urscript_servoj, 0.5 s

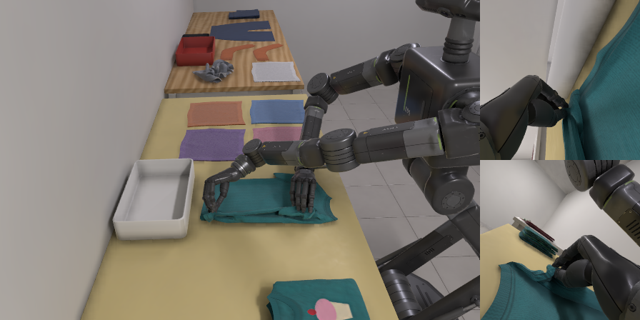R joints 59 37 -104 96 37 27 17, 368 49 44, 13 75 -64, 12 63 77, 0, tips 14 42 124, 22 53 126, 3 53 125, -13 48 122, -28 49 110. L joints 70 -18 -103 24 18 -72 62, 660 34 44, 20 64 -74, -97 0 -26, 0, tips 14 -41 125, 23 -54 127, 4 -47 125, -13 -47 122, -27 -49 109. Torso joints 300. Base. Camera 575 998 823, 0 -85 -53, -100 2 -3
servoj([1.0223, 0.6503, -1.8209, 1.6770, 0.6395, 0.4682, 0.2949]) # right
rq_move(255) # right
set_thumb([0.014, 0.042, 0.124]) # right
set_index([0.022, 0.053, 0.126]) # right
set_middle([0.003, 0.053, 0.125]) # right
set_ring([-0.013, 0.048, 0.122]) # right
set_little([-0.028, 0.049, 0.110]) # right
servoj([1.2287, -0.3067, -1.8035, 0.4242, 0.3218, -1.2565, 1.0821]) # left
rq_move(255) # left
set_thumb([0.014, -0.041, 0.125]) # left
set_index([0.023, -0.054, 0.127]) # left
set_middle([0.004, -0.047, 0.125]) # left
set_ring([-0.013, -0.047, 0.122]) # left
set_little([-0.027, -0.049, 0.109]) # left
set_torso([0.300])
set_base([0.000, 0.000, 0.0000])

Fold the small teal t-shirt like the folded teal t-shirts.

servoj([1.0208, 0.6476, -1.8185, 1.6771, 0.6409, 0.4643, 0.2933]) # right
set_thumb([0.020, 0.079, 0.103]) # right
set_index([0.018, 0.029, 0.115]) # right
set_middle([0.004, 0.043, 0.120]) # right
set_ring([-0.012, 0.047, 0.122]) # right
set_little([-0.028, 0.050, 0.110]) # right
servoj([1.2328, -0.2914, -1.8036, 0.4527, 0.3218, -1.2677, 1.0871]) # left
set_thumb([0.021, -0.079, 0.103]) # left
set_index([0.018, -0.028, 0.114]) # left
set_middle([0.005, -0.039, 0.120]) # left
set_little([-0.027, -0.050, 0.109]) # left
